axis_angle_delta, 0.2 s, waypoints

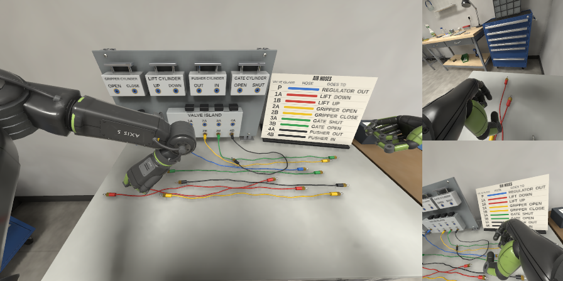R 408 -436 1080, 15 77 -62, 98 -18 1, 15, tips 17 26 106, 17 69 108, 6 43 74, -10 40 66, -22 39 59. L 392 198 942, 31 22 -93, 58 -81 1, 15, tips 17 -25 107, 17 -68 108, 6 -44 74, -10 -40 66, -21 -39 60. Base. Camera 106 -2 1341, 76 -1 -65, -2 -100 0

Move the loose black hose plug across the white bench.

right position: 0.0 -0.1 0.0; gripper: 1.6; thumb: 0.0 0.0 0.0; index: 0.0 0.0 0.0; middle: 0.0 0.0 0.0; ring: 0.0 0.0 0.0; little: 0.0 0.0 0.0
left position: 0.0 -0.1 0.0; rotation: 0.98 -0.13 0.17 0.1; gripper: 1.6; thumb: 0.0 0.0 0.0; index: -0.1 0.0 0.0; middle: 0.0 0.0 0.0; little: 0.0 0.0 0.0
base: 0.1 -5.1 0.0
